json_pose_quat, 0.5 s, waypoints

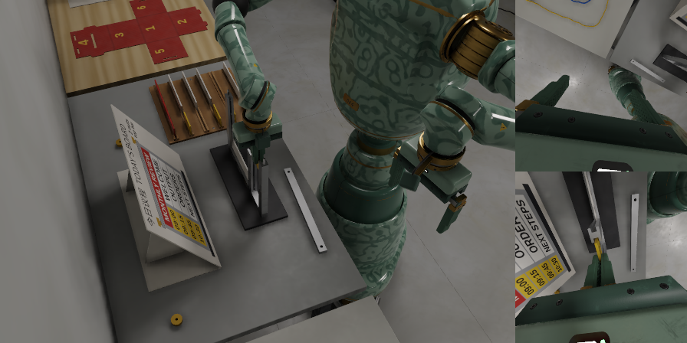R 446 0 202, 0 1 -100, -98 21 0, 3. L 380 420 440, 0 0 -100, 0 -100 0, 110. Base. Camera 903 705 1155, -35 -54 -77, -84 55 0
{"right": {"position": [0.446, 0.000, 0.202], "rotation": [0.003, -0.627, 0.779, 0.004], "gripper": 0.003}, "left": {"position": [0.380, 0.420, 0.440], "rotation": [0.002, -1.000, -0.001, -0.002], "gripper": 0.110}, "base": [0.000, 0.000, 0.000]}

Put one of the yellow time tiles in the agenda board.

{"right": {"position": [0.445, 0.001, 0.118], "rotation": [0.003, -0.627, 0.779, 0.003], "gripper": 0.000}}
